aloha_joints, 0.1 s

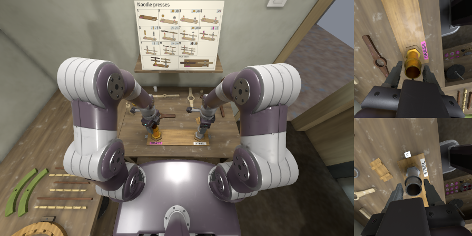R joints -9 4 30 116 -1 29 106, 348 -145 135, -1 -1 -100, -99 12 1, 56. L joints -11 11 20 122 1 27 -107, 349 134 134, 0 -1 -100, -90 45 0, 56. Torso joints 647. Base. Head 0 57. Camera 12 0 750, 54 0 -84, 0 -100 0
[-0.184, 0.190, 0.354, 2.134, 0.014, 0.465, -1.861, 0.60, -0.155, 0.078, 0.532, 2.029, -0.011, 0.511, 1.855, 0.60, 0.647, 0.000, 0.000, 0.000, 0.001, 0.994]

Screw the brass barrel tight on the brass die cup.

[-0.187, 0.189, 0.356, 2.130, 0.005, 0.468, -1.361, 0.60, -0.151, 0.077, 0.533, 2.030, -0.001, 0.508, 1.348, 0.60, 0.647, 0.000, 0.000, 0.000, -0.001, 0.993]
